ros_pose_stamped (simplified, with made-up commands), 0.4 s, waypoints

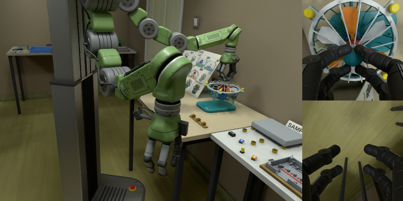R 352 -519 154, 0 0 -100, 34 94 0, 35, tips 19 -26 146, 18 25 147, -18 25 147, -18 -25 146. L 636 331 182, 0 0 -100, -93 -36 0, 3, tips 19 10 146, 18 -9 146, -18 -10 146, -18 12 146. Base. Camera 373 -1008 516, -11 93 -36, 99 14 5
right_pose: {position: {x: 0.3520, y: -0.5192, z: 0.1545}, orientation: {x: 0.175, y: 0.985, z: 0.002, w: 0.002}}
right_gripper: {position: 0.0352}
right_thumb: {thumb_x: 0.0189, thumb_y: -0.0257, thumb_z: 0.1461}
right_index: {index_x: 0.0184, index_y: 0.0254, index_z: 0.1467}
right_middle: {middle_x: -0.0184, middle_y: 0.0252, middle_z: 0.1465}
right_ring: {ring_x: -0.0184, ring_y: -0.0249, ring_z: 0.1463}
left_pose: {position: {x: 0.6363, y: 0.3311, z: 0.1823}, orientation: {x: -0.825, y: 0.565, z: -0.001, w: 0.001}}
left_gripper: {position: 0.0027}
left_thumb: {thumb_x: 0.0186, thumb_y: 0.0095, thumb_z: 0.1455}
left_index: {index_x: 0.0184, index_y: -0.0092, index_z: 0.1455}
left_middle: {middle_x: -0.0184, middle_y: -0.0097, middle_z: 0.1459}
left_ring: {ring_x: -0.0184, ring_y: 0.0117, ring_z: 0.1457}
base: {forward: 0.0000, left: 0.0000, turn_left: 0.000}

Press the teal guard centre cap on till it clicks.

right_pose: {position: {x: 0.3515, y: -0.5200, z: 0.1543}, orientation: {x: 0.175, y: 0.985, z: 0.002, w: 0.002}}
right_gripper: {position: 0.0351}
right_thumb: {thumb_x: 0.0189, thumb_y: -0.0259, thumb_z: 0.1461}
right_index: {index_x: 0.0184, index_y: 0.0258, index_z: 0.1468}
right_middle: {middle_x: -0.0184, middle_y: 0.0255, middle_z: 0.1466}
right_ring: {ring_x: -0.0184, ring_y: -0.0252, ring_z: 0.1464}
left_pose: {position: {x: 0.6348, y: 0.3304, z: 0.1636}, orientation: {x: -0.825, y: 0.565, z: 0.000, w: 0.000}}
left_gripper: {position: 0.0000}
left_thumb: {thumb_x: 0.0188, thumb_y: -0.0072, thumb_z: 0.1375}
left_index: {index_x: 0.0184, index_y: 0.0133, index_z: 0.1338}
left_middle: {middle_x: -0.0184, middle_y: 0.0139, middle_z: 0.1339}
left_ring: {ring_x: -0.0184, ring_y: -0.0128, ring_z: 0.1341}
base: {forward: 0.0002, left: 0.0000, turn_left: 0.000}
